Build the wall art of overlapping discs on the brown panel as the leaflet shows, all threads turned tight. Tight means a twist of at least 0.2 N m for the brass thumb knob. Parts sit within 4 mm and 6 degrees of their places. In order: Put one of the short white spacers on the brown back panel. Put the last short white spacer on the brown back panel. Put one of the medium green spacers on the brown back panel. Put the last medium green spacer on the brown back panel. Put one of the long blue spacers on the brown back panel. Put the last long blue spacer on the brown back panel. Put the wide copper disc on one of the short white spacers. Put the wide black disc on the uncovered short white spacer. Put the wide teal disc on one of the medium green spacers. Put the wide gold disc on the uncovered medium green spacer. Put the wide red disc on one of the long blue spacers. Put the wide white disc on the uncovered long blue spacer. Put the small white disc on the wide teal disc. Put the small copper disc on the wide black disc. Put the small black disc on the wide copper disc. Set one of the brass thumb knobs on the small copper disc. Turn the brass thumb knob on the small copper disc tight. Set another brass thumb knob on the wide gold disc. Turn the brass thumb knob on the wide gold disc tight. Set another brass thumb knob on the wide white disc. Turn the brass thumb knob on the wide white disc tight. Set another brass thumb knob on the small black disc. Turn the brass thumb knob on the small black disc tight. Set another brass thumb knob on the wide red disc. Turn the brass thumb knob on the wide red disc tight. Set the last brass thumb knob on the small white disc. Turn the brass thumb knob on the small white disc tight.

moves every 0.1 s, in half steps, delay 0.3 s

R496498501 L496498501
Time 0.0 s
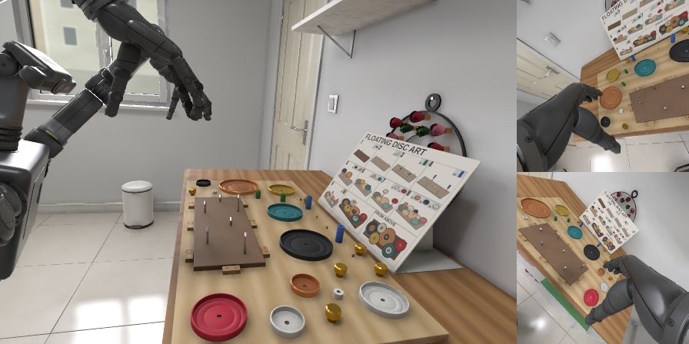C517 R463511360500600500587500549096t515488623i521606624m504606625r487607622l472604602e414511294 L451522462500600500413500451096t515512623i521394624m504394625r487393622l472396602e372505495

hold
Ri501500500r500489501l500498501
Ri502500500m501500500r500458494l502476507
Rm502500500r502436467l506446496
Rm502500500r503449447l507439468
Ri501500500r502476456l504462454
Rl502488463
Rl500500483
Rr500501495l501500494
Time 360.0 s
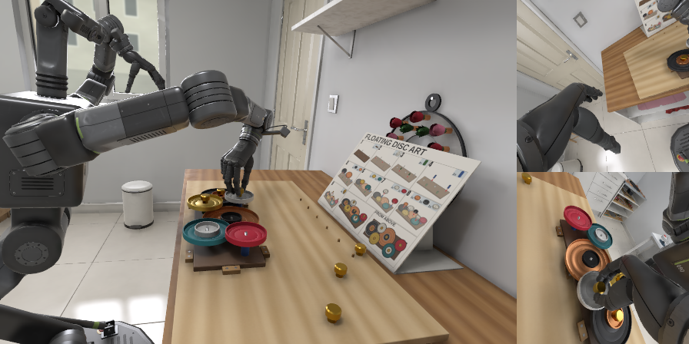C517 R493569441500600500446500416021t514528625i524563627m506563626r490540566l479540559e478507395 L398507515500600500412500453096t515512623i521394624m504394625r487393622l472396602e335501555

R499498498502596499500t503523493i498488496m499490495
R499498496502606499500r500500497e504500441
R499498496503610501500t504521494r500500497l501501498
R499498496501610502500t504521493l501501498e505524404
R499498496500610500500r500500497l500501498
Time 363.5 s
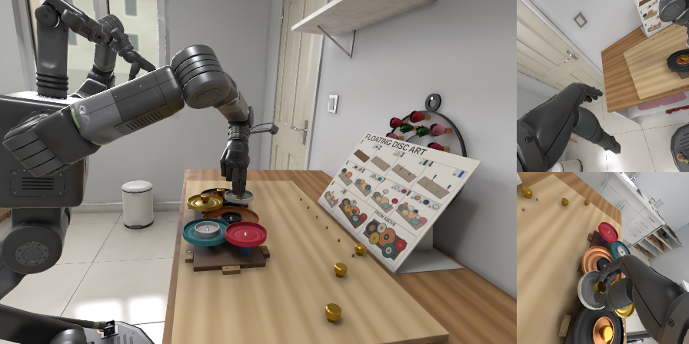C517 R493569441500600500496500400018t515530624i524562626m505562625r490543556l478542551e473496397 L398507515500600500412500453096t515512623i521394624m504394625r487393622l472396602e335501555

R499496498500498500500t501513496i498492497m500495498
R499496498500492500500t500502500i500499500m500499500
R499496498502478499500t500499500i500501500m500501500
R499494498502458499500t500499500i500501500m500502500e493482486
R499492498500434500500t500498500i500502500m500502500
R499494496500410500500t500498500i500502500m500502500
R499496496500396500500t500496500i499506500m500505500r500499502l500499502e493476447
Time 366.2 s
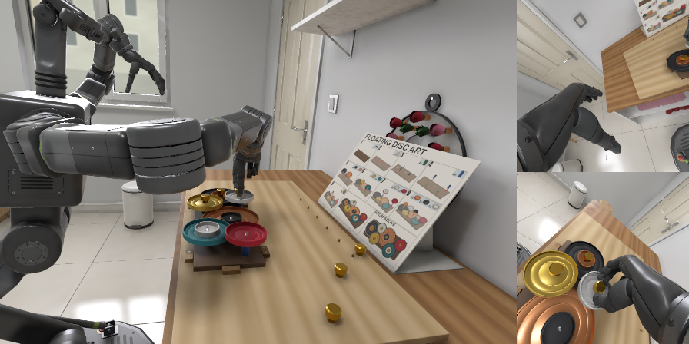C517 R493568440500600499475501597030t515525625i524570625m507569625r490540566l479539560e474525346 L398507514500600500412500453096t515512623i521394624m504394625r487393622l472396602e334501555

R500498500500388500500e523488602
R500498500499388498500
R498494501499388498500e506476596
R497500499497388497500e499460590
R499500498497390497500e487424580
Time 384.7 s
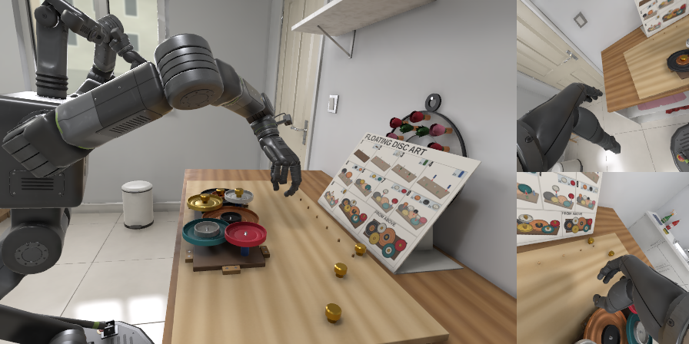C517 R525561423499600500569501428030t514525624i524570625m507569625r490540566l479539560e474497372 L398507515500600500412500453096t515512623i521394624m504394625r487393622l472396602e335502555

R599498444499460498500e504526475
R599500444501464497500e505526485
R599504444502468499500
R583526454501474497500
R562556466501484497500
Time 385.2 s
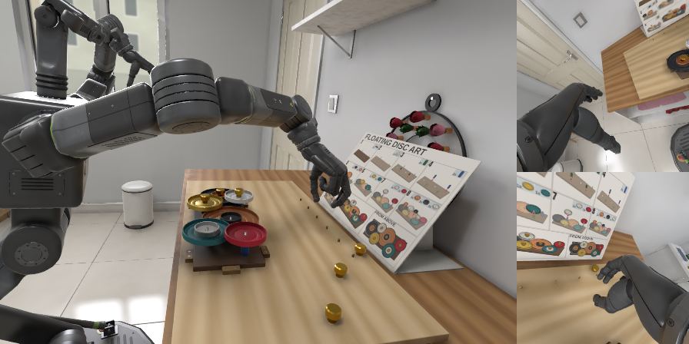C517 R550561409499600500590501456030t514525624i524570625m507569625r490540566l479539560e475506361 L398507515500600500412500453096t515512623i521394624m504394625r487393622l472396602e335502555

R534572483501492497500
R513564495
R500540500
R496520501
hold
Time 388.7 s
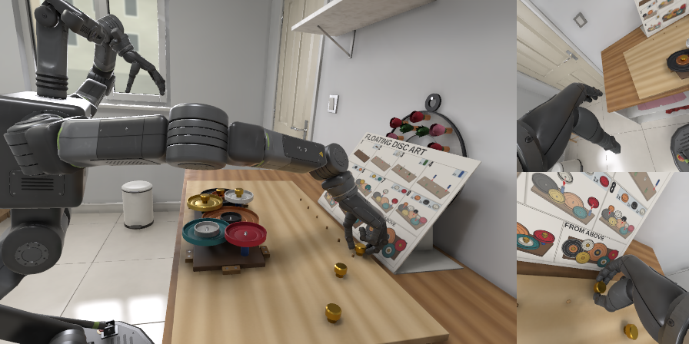C517 R569585398500600501597500474022t515528624i524564626m507565625r490540566l479539560e479521362 L398507515500600500412500453096t515512623i521394624m504394625r487393622l472396602e335502555

Rt501512497i499494498m500495498
Rt501509498i499495498m500496499r500500497
Rt501510497i499493498m500495498r500500497l501500497
hold
Rt501511497r500500497
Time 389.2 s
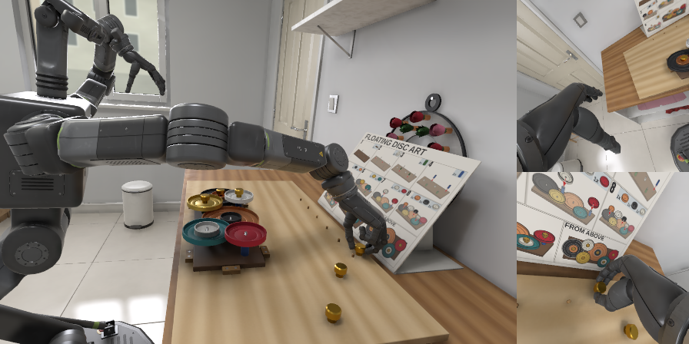C517 R569585398500600501597500474020t515529624i524563626m506564625r490540564l479539557e479521362 L398507515500600500412500453096t515512623i521394624m504394625r487393622l472396602e335502555

Rr500500497l500500498
Rl500500498
Rt501512497r500501497
Ri499493498l500501499
R497482499l500501499
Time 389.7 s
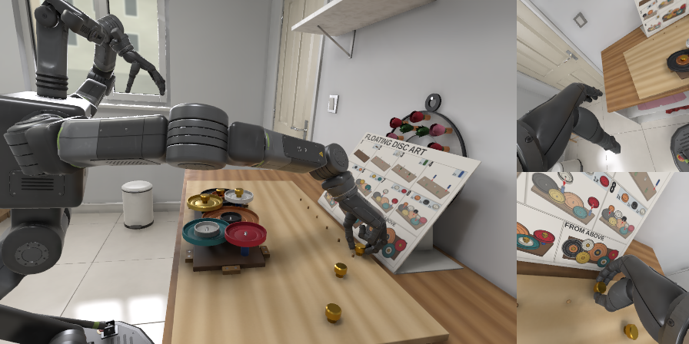C517 R569585398500600501597500474019t515529624i524563626m506564625r490540560l479539554e479521362 L398507515500600500412500453096t515512623i521394624m504394625r487393622l472396602e335502555

R496456500t501513497r499501499
R481430505m500494499l500501499
R455418512i499492498r499501499
R427426516m500494498r500501499l500501499e473452455
R404450523t501514496m499493497r500502499
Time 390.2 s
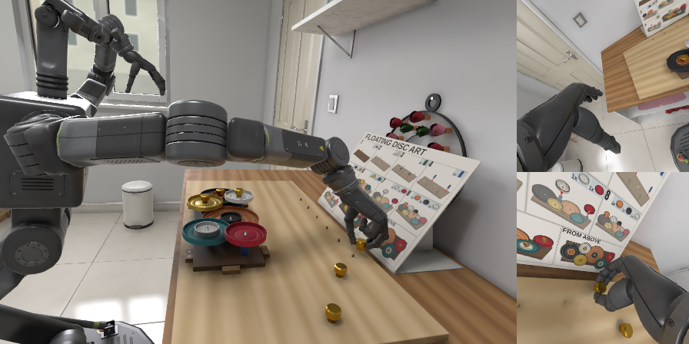C517 R569580398500600501597500474019t515529624i524563626m506564625r490541557l479540552e479520362 L398507514500600500412500453096t515512623i521394624m504394625r487393622l472396602e335502555

R390478526
R386492527r500501500
R386498525499500503500e480502458
R385500528e484510463
R396500526499482503500e482508464
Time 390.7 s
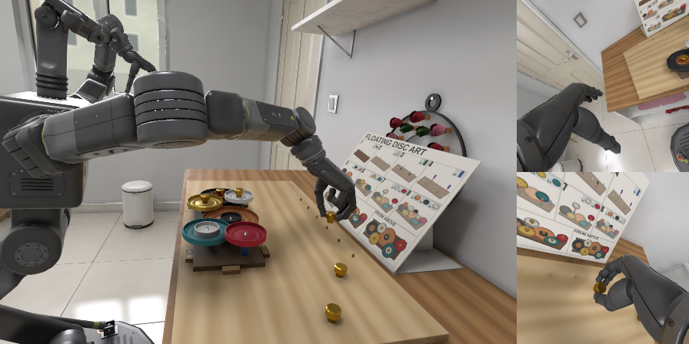C517 R548567404501600501597500474019t515529624i525562626m506563625r490543556l478541551e473510350 L398507515500600500412500453096t515512623i521394624m504394625r487393622l472396602e335502555

R416500521499450503500
R439498514501422502500
R456500508501402502500
R468500506501394502500
R474500505501396502500e469528456
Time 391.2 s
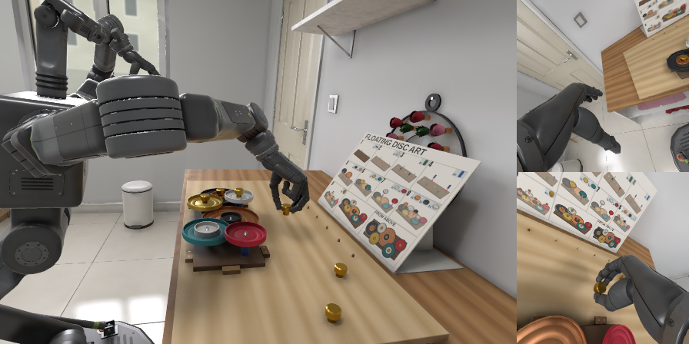C517 R523567410500600500600500496018t515529624i524562626m506563625r490543556l478541551e467512339 L398507515500600500412500453096t515512623i521394624m504394625r487393622l472396602e335502555

R477498506502402499500e479518473
R479498508502404499500
R481498507502404499500
R481500505501400502500
R479498506501396502500
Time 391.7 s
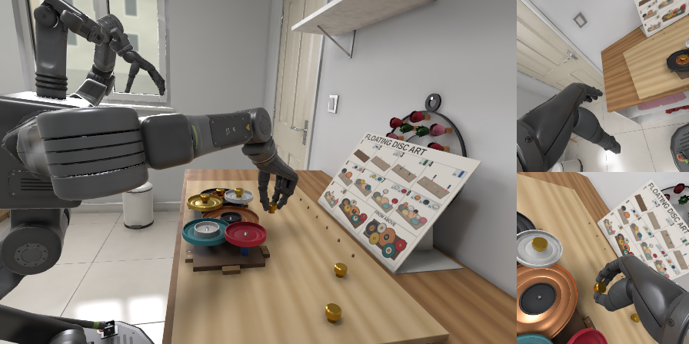C517 R515567411500600499567501574018t515529624i524562626m506563625r490543556l478541551e459520327 L398507514500600500412500453096t515512623i521394624m504394625r487393622l472396602e335502555

R477498506501392502500
R478498508503392501500
R478500508501390502500
R477500506500390500500
R477500506500390500500e546492583
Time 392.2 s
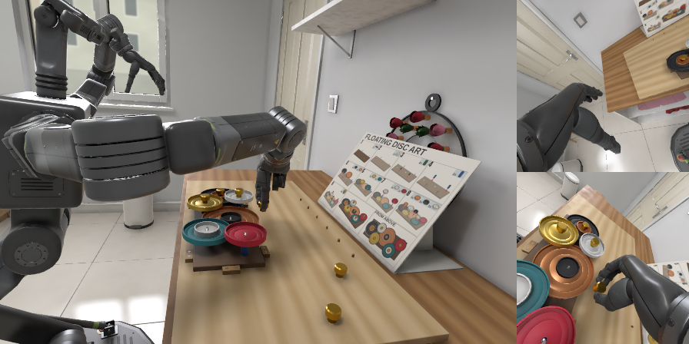C517 R509567413500600499483501599018t515529624i524562626m506563625r490543556l478541551e464522332 L398507514500600500412500453096t515512623i521394624m504394625r487393622l472396602e335502555

R477500506498390501500e538484584
R475498507498388501500e534484586
R474500505498390501500i498492497m501494498e527486578
R474500505498390501500e519484570
R472500506497390499500e508460563 Le498500501
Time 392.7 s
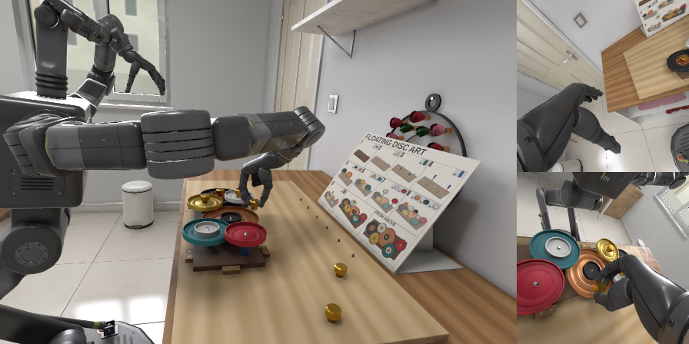C517 R504567414501600500409501541018t515529624i524562626m506563625r490543556l478541551e475521350 L398507514500600500412500453096t515512623i521394624m504394625r487393622l472396602e335501555

R470500507497388499500e499446556
R470500505497390499500e493442545
R470502505498392501500e492456531
R468504506498398501500e494472517
R470512505500426500500e499492509
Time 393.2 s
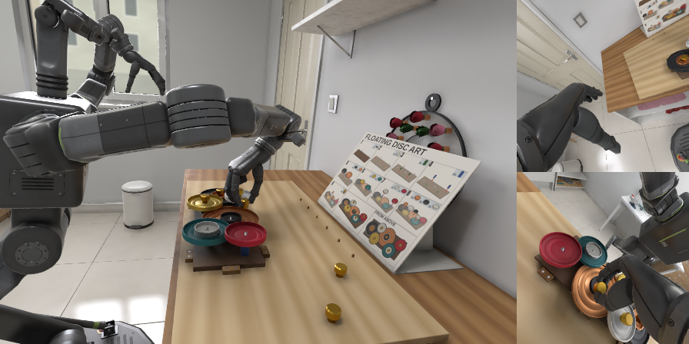C517 R497568416501600501415501447019t515529624i524562625m507563625r490543556l478541551e479513366 L398507515500600500412500453096t515512623i521394624m504394625r487393622l472396602e335502555

R476524505500460500500e502504506
R486522503500486500500
R494514500
hold
hold
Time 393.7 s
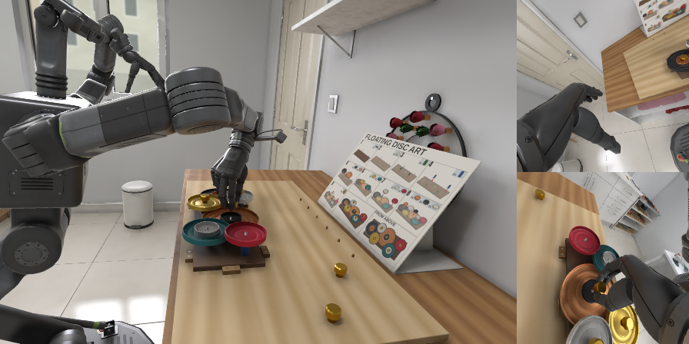C517 R490571418501600500464501407019t515529624i524562625m507563625r490543556l478541551e478507371 L398507515500600500412500453096t515512623i521394624m504394625r487393622l472396602e335502555

R499498498
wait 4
R499500498
hold
hold
hold
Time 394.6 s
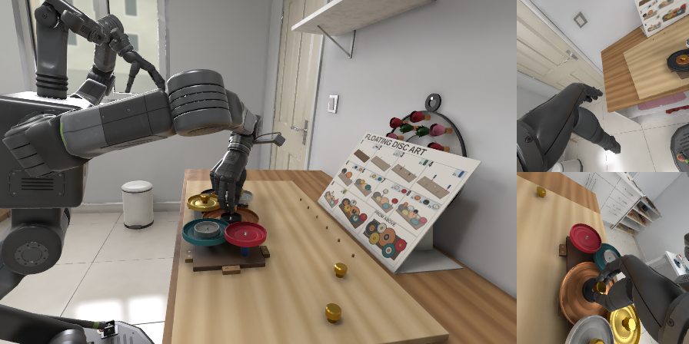C517 R490573418500600500464500407019t515529624i524562625m507563625r490543556l478541551e478508371 L398507515500600500412500453096t515512623i521394624m504394625r487393622l472396602e335502555

R499502498
R499506496
Rt502514496m499493497
R499500498
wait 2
R499498498
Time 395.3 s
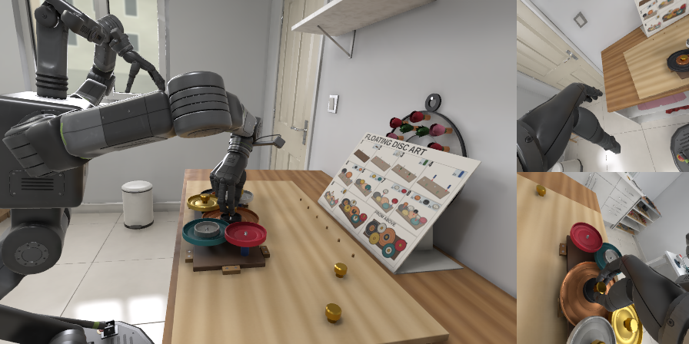C517 R490574417500600500464500407019t515529624i524562625m507563625r490543556l478541551e478509371 L398507515500600500412500453096t515512623i521394624m504394625r487393622l472396602e335502555

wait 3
R499500498
R499502498
R499506498
R499510498
R497508499
hold
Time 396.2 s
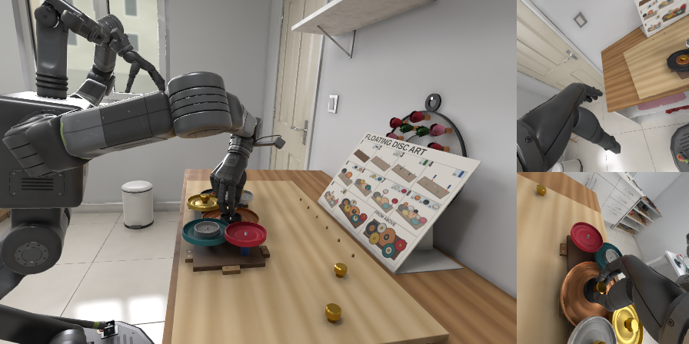C517 R490574417500600500464500407019t515529624i524562625m506563625r490543556l478541551e478509371 L398507515500600500412500453096t515512623i521394624m504394625r487393622l472396602e335502555

hold
R499500498500512500500t502517495i498492498m500493497
R500500500500526500500t502520493i498490497m500492496
R502500499500548500500e500504494
R501500497500568500500
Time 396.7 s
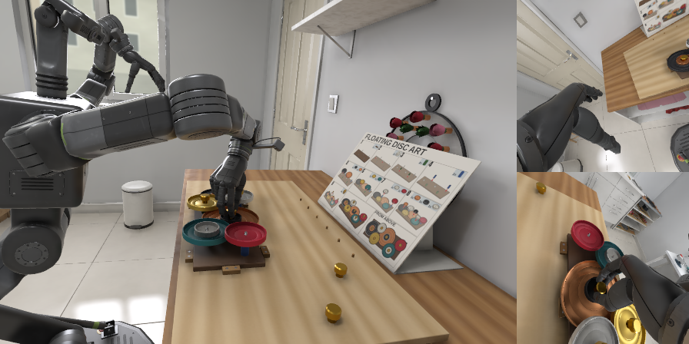C517 R490576417501600500464500407018t515529624i524562625m506563625r490543556l478541551e479510371 L398507515500600500412500453096t515512623i521394624m504394625r487393622l472396602e335502555

R499500498500590500500m500491497e498508477
R499500498502602499500
R499500498502608499500e493510452
R501500497502610499500
R499500498502610499500
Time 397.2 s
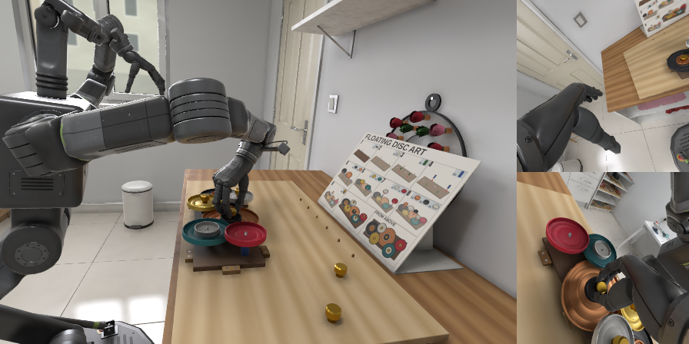C517 R490576417501600499425500434018t515530624i524562625m506564625r490543556l478541551e479512369 L398507515500600500412500453096t515512623i521394624m504394625r487393622l472396602e335502555

R499500498502610499500
R501498497502608499500
R501498497502604499500
R502498499502580499500
R502498499502554499500
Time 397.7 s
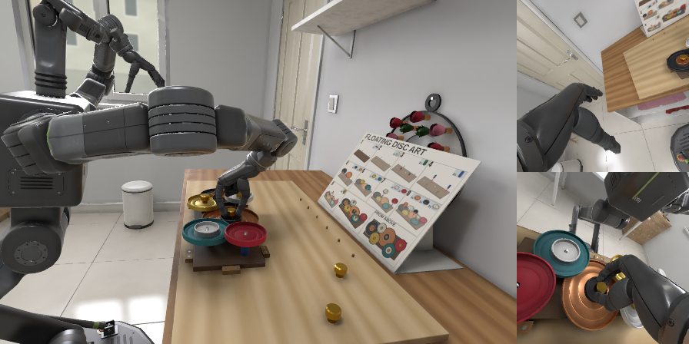C517 R490576417501600499403501524018t515530624i524562626m506564625r490543556l478541551e475515353 L398507515500600500412500453096t515512623i521394624m504394625r487393622l472396602e335501555

R502500499500540500500e481502471
R502500499499536498500
R500498500499536498500
R499498498501540497500
R501500497499562498500
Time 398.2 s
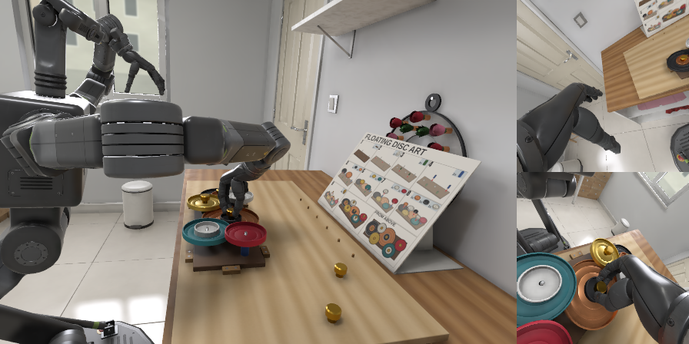C517 R490576417499600499437500578018t515530624i524563626m506564625r490543556l478541551e468518337 L398507514500600500412500453096t515512623i521394624m504394625r487393622l472396602e335501555

R501500497499584498500
R501500497499592498500
R501500497499588498500
R501500497499586498500
R500500500499584498500e488516485
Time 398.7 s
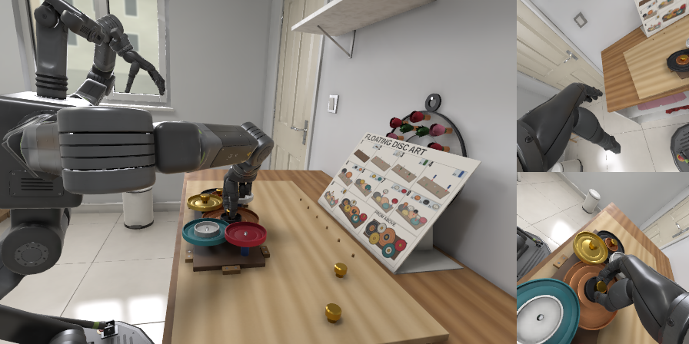C517 R490576417499600499481501598018t515530624i524563626m506564625r490543556l478541551e460521328 L398507515500600500412500453096t515512623i521394624m504394625r487393622l472396602e335502555

R499500498499584498500
R501500497500586500500e512506510
R502500499498592501500t502518495i498488496m500490496
R499500498498598501500
R499500498498604501500
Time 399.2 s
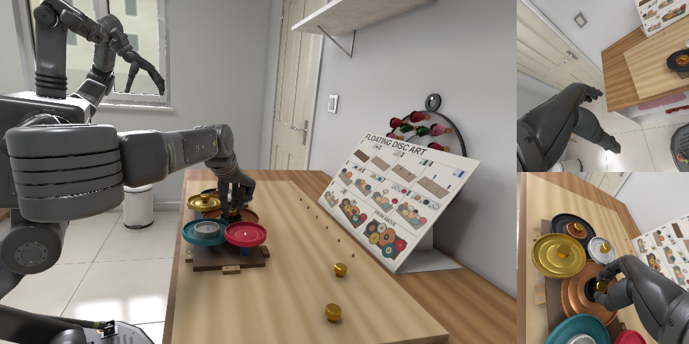C517 R490576417499600500554500584018t515531624i524563626m506564625r490543556l478541551e455524322 L398507514500600500412500453096t515512623i521394624m504394625r487393622l472396602e335502555

R500500500500608500500e562450592
R500500500500608500500
R499498498498610501500
R499500498498610501500e547472609
R499500498498610501500e532460603
